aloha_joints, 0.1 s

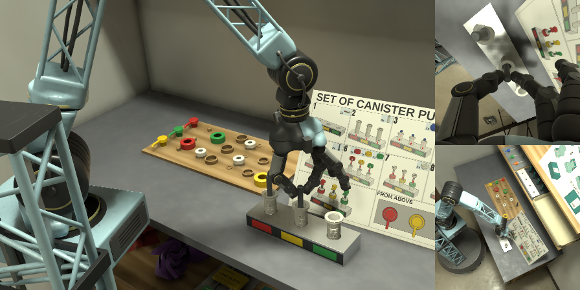R joints 57 16 2 127 -1 34 -2, 341 -413 989, 2 -3 -100, 61 -79 4, 9, tips 0 -17 175, 30 95 176, 0 15 178, -30 94 176. Torso joints 504. Camera -602 -660 1637, 80 37 -48, 37 -92 -10
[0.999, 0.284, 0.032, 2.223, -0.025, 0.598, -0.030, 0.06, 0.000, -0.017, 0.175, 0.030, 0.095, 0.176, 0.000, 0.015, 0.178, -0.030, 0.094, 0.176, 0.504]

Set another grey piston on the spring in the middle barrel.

[0.999, 0.284, 0.032, 2.223, -0.025, 0.598, -0.030, 0.07, 0.000, -0.018, 0.175, 0.030, 0.095, 0.176, 0.000, 0.015, 0.178, -0.030, 0.094, 0.176, 0.504]
